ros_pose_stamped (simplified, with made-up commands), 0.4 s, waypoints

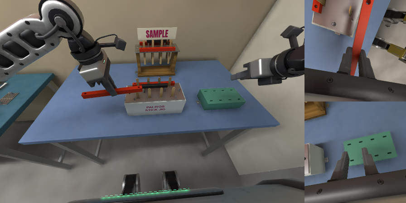R 416 -360 207, 65 0 -76, 0 -100 0, 28. L 390 115 192, 2 -17 -99, -99 -11 0, 15. Base. Head -4 50. Camera 117 -5 444, 64 -4 -76, -7 -100 0
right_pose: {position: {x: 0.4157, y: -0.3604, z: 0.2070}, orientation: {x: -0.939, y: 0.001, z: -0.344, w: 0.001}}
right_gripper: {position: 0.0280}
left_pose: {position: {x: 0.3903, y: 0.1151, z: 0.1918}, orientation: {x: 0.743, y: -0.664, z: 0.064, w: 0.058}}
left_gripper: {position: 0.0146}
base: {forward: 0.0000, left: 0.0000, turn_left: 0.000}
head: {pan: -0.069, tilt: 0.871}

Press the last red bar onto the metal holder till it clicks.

right_pose: {position: {x: 0.4157, y: -0.3605, z: 0.2069}, orientation: {x: -0.939, y: 0.000, z: -0.344, w: 0.001}}
left_pose: {position: {x: 0.4071, y: -0.0209, z: 0.1973}, orientation: {x: 0.710, y: -0.698, z: 0.064, w: 0.061}}
left_gripper: {position: 0.0000}
